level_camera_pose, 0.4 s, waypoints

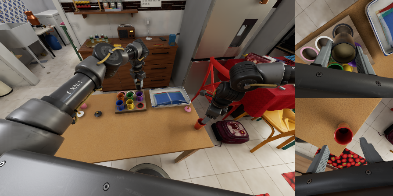R 335 495 282, 0 100 0, 62 0 79, 66. L -69 507 578, 1 100 -1, 78 -1 -62, 48. Base. Camera 633, 0 76 65, 100 0 0
R584624321500600500562500579066 L483627394501600499578499438048 B500500500

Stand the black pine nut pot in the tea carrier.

L483637394500600500579500438042
